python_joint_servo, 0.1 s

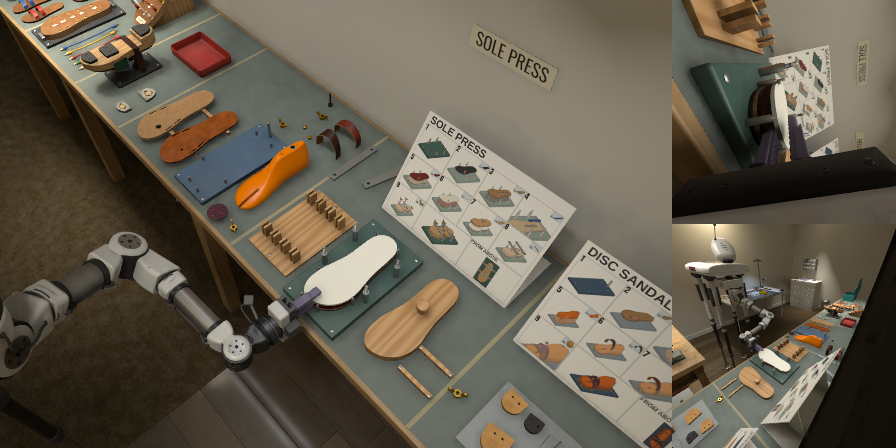R joints -31 65 108 112 28 -85 -5, 807 -224 894, 100 -2 -5, 5 0 100, 13. Torso joints 640. Base. Camera 415 -735 2043, 40 44 -80, 73 -68 -1
arm.servo_j([-0.536, 1.127, 1.877, 1.953, 0.483, -1.486, -0.090])
arm.gripper.move(0.013)
torso.move(0.640)
base.move(0.000, 0.000, 0.000)

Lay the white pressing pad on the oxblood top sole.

arm.servo_j([-0.539, 1.126, 1.880, 1.959, 0.484, -1.488, -0.090])
arm.gripper.move(0.020)
